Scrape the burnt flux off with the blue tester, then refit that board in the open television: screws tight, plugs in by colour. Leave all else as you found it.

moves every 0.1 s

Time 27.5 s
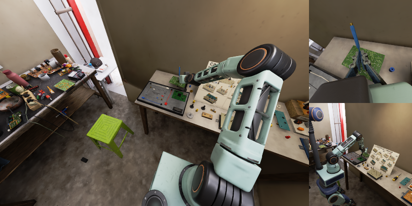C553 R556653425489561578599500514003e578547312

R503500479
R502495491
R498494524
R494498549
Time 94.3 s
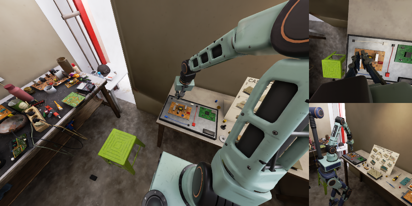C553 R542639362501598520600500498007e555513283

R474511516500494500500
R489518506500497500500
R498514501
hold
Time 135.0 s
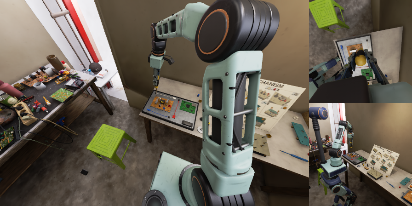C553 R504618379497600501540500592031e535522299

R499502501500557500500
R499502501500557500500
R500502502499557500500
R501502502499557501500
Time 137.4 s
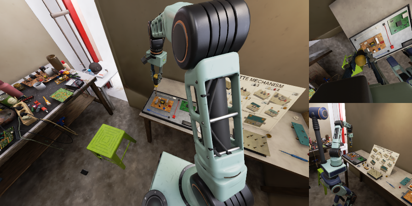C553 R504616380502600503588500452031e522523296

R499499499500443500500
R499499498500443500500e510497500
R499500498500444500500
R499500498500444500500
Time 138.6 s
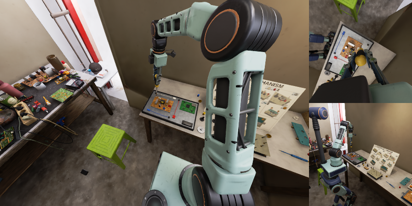C553 R505616379497600498452500588031e539524301

R501500500501443500500
R501500501501443500500
R501500501500443500500
R501500501500447500500
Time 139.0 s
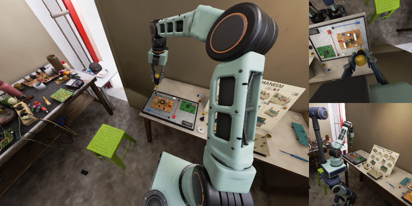C553 R505616379499600497405500531031e543526304

R501502501501467500500
R500505500
R500506500
R500505500500504500500
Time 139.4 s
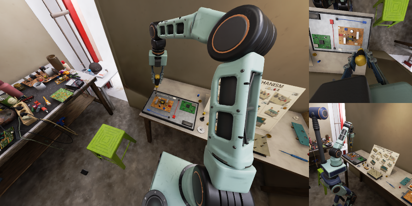C553 R505618379500600497400500503031e545527305

R500503499500523500500
R499502499500545500500
R498502499500555500500e487493493
R498502500500558500500
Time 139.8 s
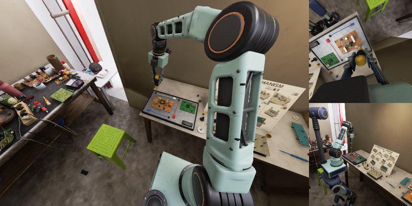C553 R505618379498600498422500563031e542526303

R498501500499558500500
R498501500499558500500
R498501500500557500500
R498501500500557500500
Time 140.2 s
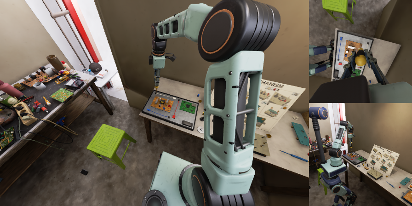C553 R504618379497600501497499600031e537523300

R499502501499556500500
R499502501499558500500
R499502501500558500500
R499502501500558500500
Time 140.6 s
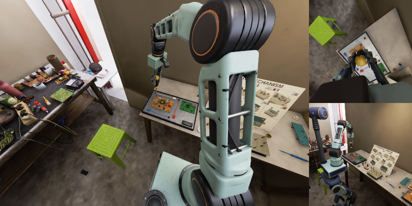C553 R504618379498600503574499567031e531522298

R500502502499558501500
R500502502499557501500
R500502501500557500500
R500502501500557500500
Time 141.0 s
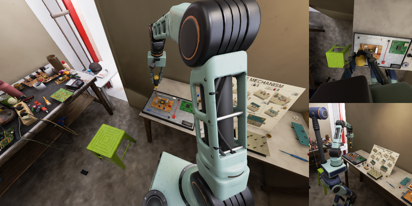C553 R504618380500600504600500499031e525522297

R501502501500557500500
R501502502500557501500e483505500
R501502501500557500500
R501503501500556500500
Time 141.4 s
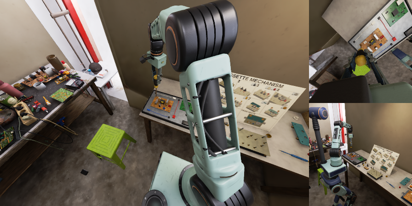C553 R504618380503600502557500418031e519524297

R501503500500558500500
R501503500500554500500
R500503500500534500500
hold
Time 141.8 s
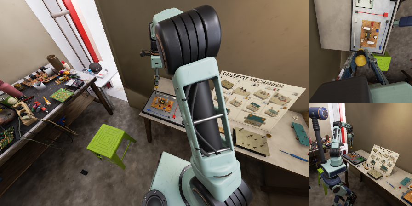C553 R505618380503600500498500400031e515526297

hold
hold
R500498500
R500494500501496500500
R499493500501476500500
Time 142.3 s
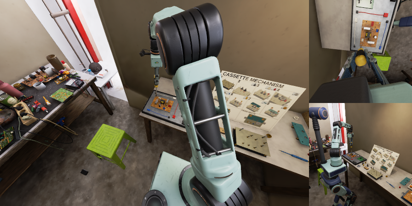C553 R505616380503600501504501400031e515525296

R499496500500454500500
R499500500500445500500
R499500500500444500500
R498499499500443500500
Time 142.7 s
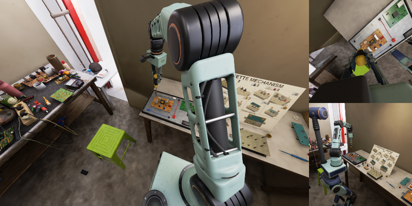C553 R504616380502600503576500434031e520523296

R498499499500443500500
R499499499500443500500
R500499499500444500500
R500500498500443500500
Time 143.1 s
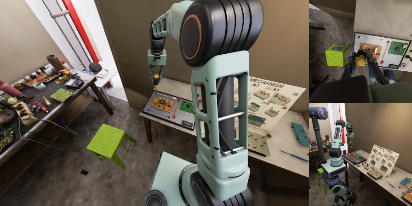C553 R504616380500600503599500513031e526522296

R500500498500442500500
R500500498501442500500e510499502
R500500499501443500500
R500499499500443500500
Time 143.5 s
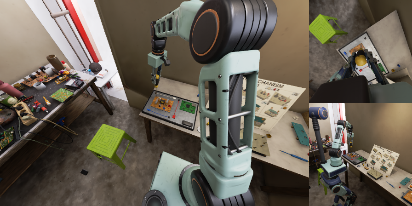C553 R504616379497600502554500584031e531521297

R502499499500443500500
R502500499500444500500
R501500499501444500500
R501500500501442500500
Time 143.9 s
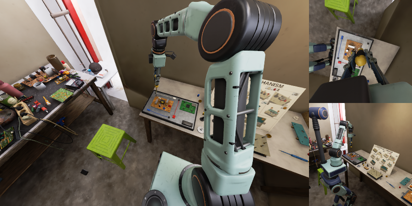C553 R504616379497600499472500596031e537523300

R502500500501443500500
R502500501500443500500
R501499501500442500500
R501500501501444500500
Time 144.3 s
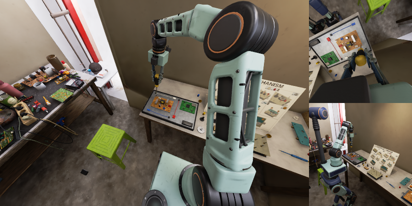C553 R505616379499600497409500542031e542526303

R501500501501447500500
R501502500501466500500
R500505500500488500500
R500506500
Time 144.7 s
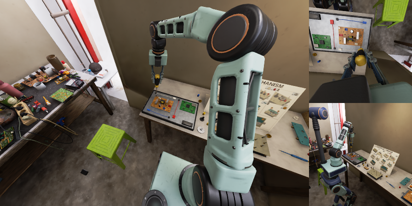C553 R505617379500600497400500502031e544527305

R500505500500504500500
R499503499500523500500
R499501499500545500500
R498501499499556500500
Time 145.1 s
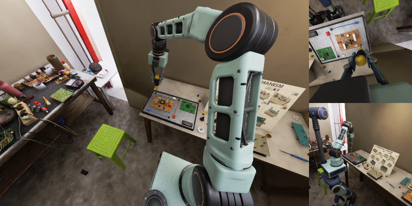C553 R505618379499600498411500546031e543526304

R498501499499557500500
R498501499499556500500
R498501499499558500500
R498501500499557500500e485495493
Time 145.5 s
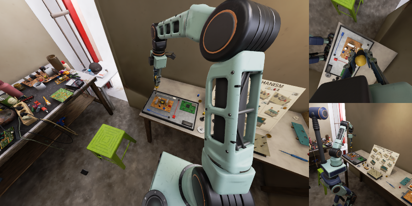C553 R504618379497600499466500594031e538524301

R498502500499557500500
R498502501499558500500
R499502501499557500500
R499502501499557501500
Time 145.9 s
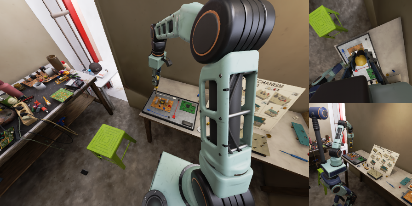C553 R504618379498600502558499582031e532522298

R499502501499557501500
R499502501499557500500
R499502501499557500500
R500502501499556501500
